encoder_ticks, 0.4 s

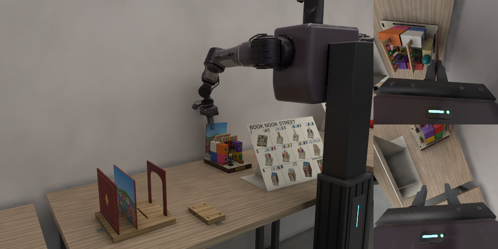R joints 125 78 -116 116 -78 19 61, 431 -298 363, 11 29 -95, 94 -35 0, 42. L joints 88 -1 -119 37 -62 30 44, 634 32 194, -1 -19 -98, 100 -2 0, 4. Torso joints 850. Base. Camera -694 1031 532, 83 -52 -19, -54 -84 -2
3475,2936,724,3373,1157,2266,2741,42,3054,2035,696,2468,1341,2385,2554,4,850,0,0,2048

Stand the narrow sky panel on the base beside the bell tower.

3475,2936,725,3373,1157,2266,2741,42,3057,2046,703,2484,1340,2377,2555,0,850,0,0,2048
